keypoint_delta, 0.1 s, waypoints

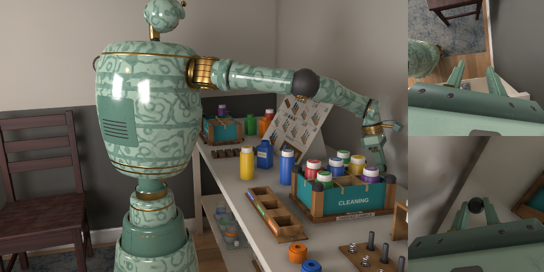R 604 458 1162, 24 96 -16, -58 1 -82, 30. L -311 330 1916, -29 95 5, 17 0 99, 44. Base. Camera 1325, -1 27 96, 100 4 0

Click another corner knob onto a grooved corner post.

R489414509481500477516499526 L499501500502499500502500500 B500500500
